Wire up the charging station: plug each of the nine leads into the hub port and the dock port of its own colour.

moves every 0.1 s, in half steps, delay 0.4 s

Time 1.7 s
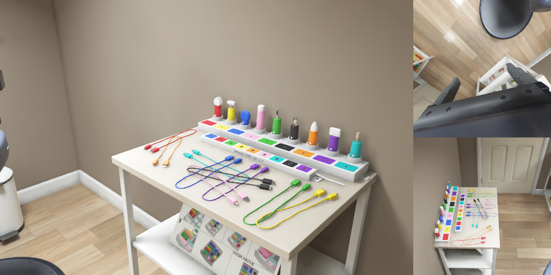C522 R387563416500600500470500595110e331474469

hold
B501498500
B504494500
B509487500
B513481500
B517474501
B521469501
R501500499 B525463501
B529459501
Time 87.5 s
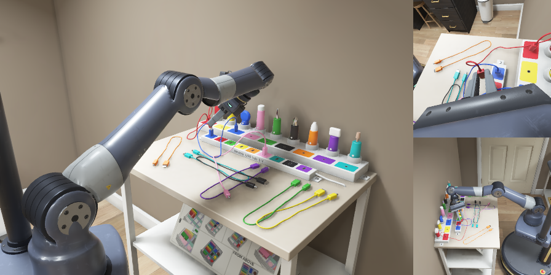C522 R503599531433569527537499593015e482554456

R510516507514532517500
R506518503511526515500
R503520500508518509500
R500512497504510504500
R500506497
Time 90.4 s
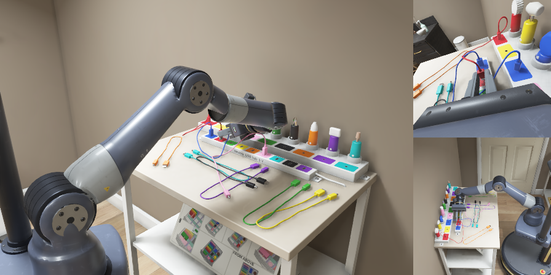C522 R511608532436546562569499572015e487550447

R497528497
hold
hold
R497526497
R497514497
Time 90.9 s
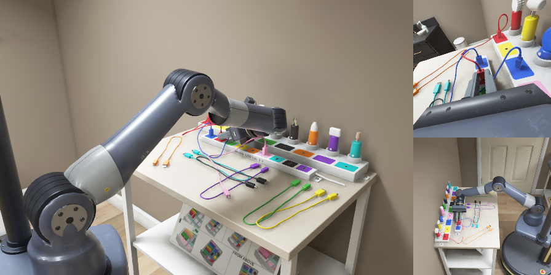C522 R511610532436544563569499572015e488551448

R497502497494500497512
R497498497494500497500
hold
hold
hold
hold
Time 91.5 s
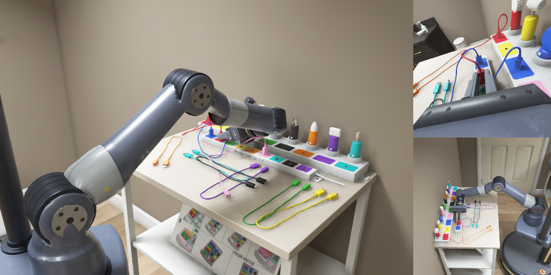C522 R511611531436545562570500572021e488551447

hold
R516484482
R532472467
R528468468499502499500
R515472481496502496500
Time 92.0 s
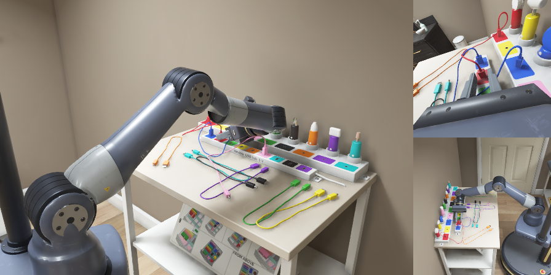C522 R511610531436546562570500572027e487550447

R509458481488506487500
R508444473478508479491
R503440462474510475500
R499448455473512474500
R495456445471512475500
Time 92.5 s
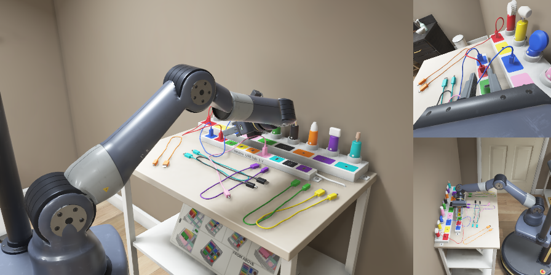C522 R517600524442555560572500569027e487545443

R494470438470512476500
R494480432470510476500
R493484430471510478500
R493490428470512479500
R493494430468512478500
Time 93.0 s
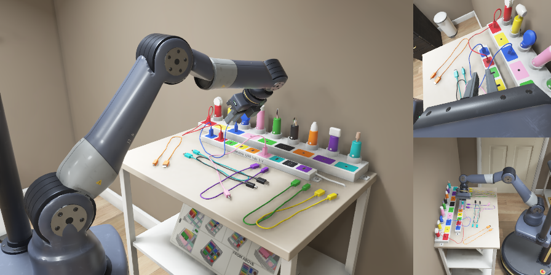C522 R516589511464580548579500561018e473527434

R493496430467510479500
R491496429467510479500
R494498429468512480500
R493498430467512482500
R494500429465512483500
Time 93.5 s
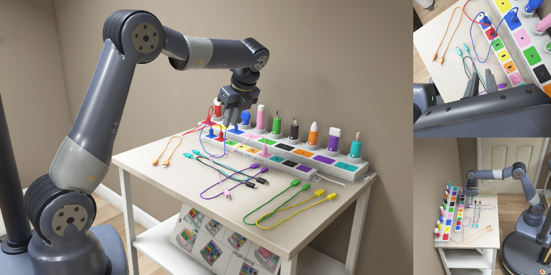C522 R514588492485596524585500552018e460517426

R493500428465510483500
R491502429465510483500
R493504430467512485500
R493510430465512486500
R494516432464512487500
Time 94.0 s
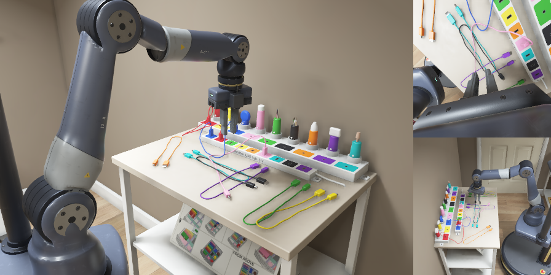C522 R513588475501600497590500543018e451512421

R495526439464512487500
R494538446464510487500
R494550459464510487500
R497554473465512489500
R498544486472510493500
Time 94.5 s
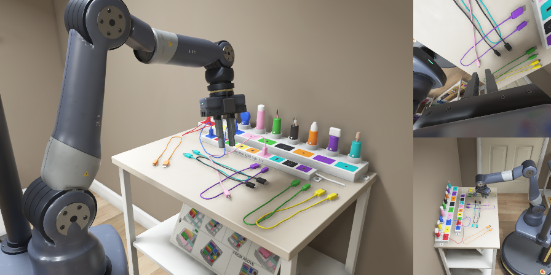C522 R511592457512593465595500532018e449511421

R499528496482506495500
R499512499490502495500
R499506499496502498500
hold
R500500497
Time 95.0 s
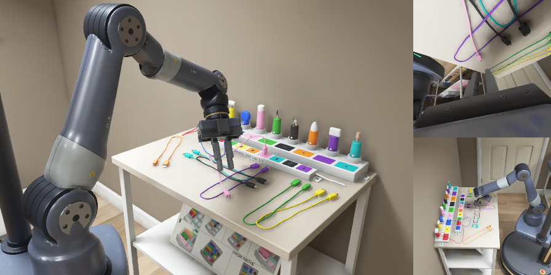C522 R510604451515578439597500524018e454516432

hold
hold
hold
R502534485500498500500
R504566472
R504560477
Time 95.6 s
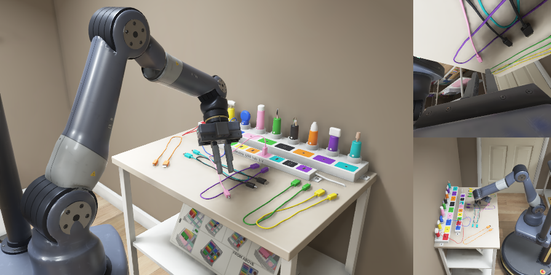C522 R510605451515577438597500523018e455517433

R500534492
R499520499
R499512499
hold
hold
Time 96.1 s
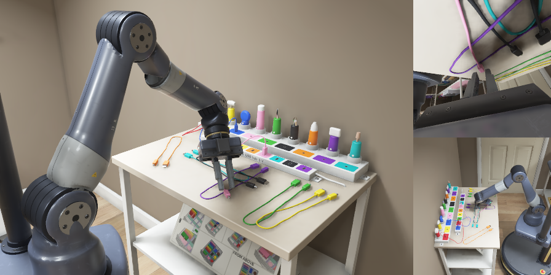C522 R511617447515577438597500524018e458519435

R500500497500498500482
hold
R500500500500500500500
hold
R499498499
R500494497
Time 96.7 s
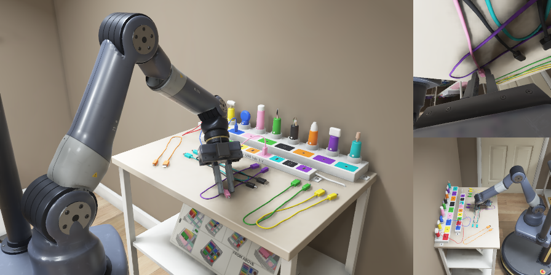C522 R511618447516577438597500525011e459520435

R500486497
R499476499
R499472499
R500482500
R500492497
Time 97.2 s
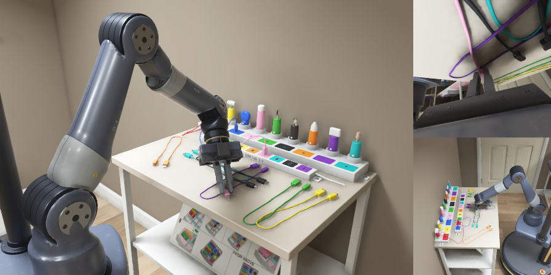C522 R511616447516577438597500525011e458519435

R500498497
hold
R500496500
R500482503503500500500
R502468511507502502500
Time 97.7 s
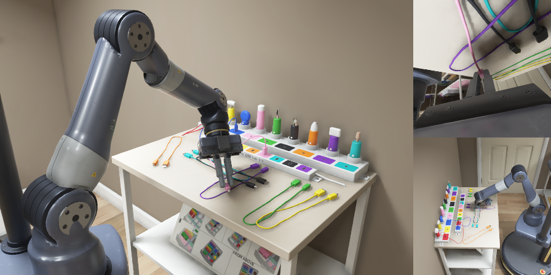C522 R511613447516577438597500524011e457518433

R506460538518504505500
R505460567529506508500
R490470580535508508500
R467482579538506508500
R442486570539506507500
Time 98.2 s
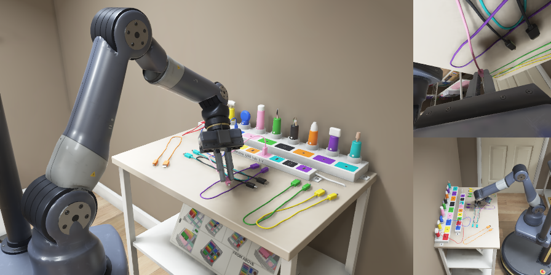C522 R512607451514581443597500523011e456517432

R433484560539506507500
R454484568539504507500
R484484580539504507500
R515488587539504507500
R535492585539504507500
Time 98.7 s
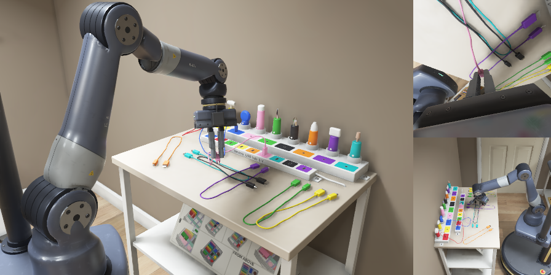C522 R502601471505596473598500518011e450513427

R546492585541502506500
R551492581541502506500
R555494577541504506500
R558496577539504504500
R561498577539502504500
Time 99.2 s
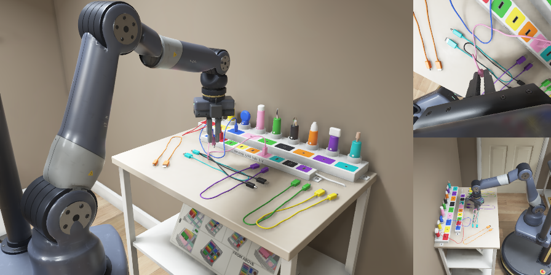C522 R506598494498600509599500515011e453515429

R561498574539502504500
R562500573541504506500
R564504572542504504500
R563516567541502503500
R557524559538502503500
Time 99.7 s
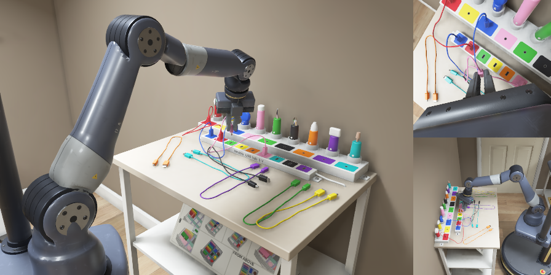C522 R521597516494590543599500513011e465523435

R537528537530504503500
R516526515521502502500
R506516503513500502500
R504508499506500500500
hold
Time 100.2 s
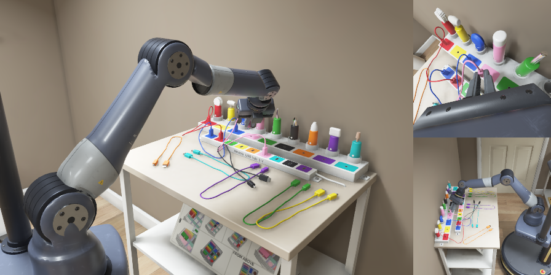C522 R536601533493570571599500510011e478534441

R497500497
hold
hold
hold
R499504499501500501500
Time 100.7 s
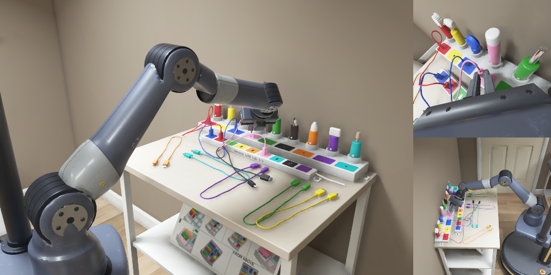C522 R537603533492566575599500510011e479536441

R499508499
R499510499
R497506497
R497508497
R499510499
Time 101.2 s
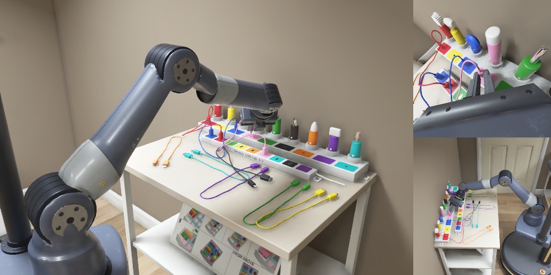C522 R537605533492565575599501510011e480536441

R500516497
R497522497
R497528497
R497532497
R497528497
